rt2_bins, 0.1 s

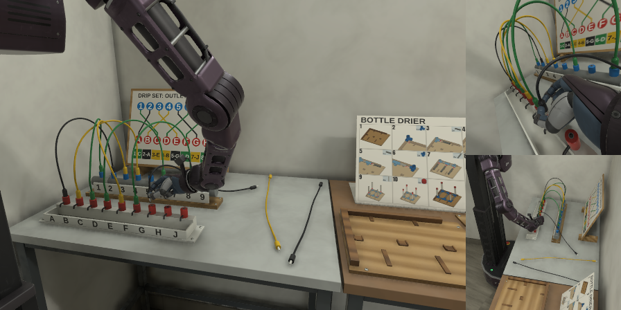R 335 -34 94, -55 69 -47, 78 63 0, 3, tips 15 28 91, 15 48 92, 5 38 53, -8 36 47, -18 35 43. Base. Camera -296 -534 420, 90 35 -27, 36 -93 -1

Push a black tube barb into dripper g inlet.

0 129 128 126 128 125 128 255 128 128 128 128 128 128 128 128 128 128 128 128 128 128 128 128 128 128
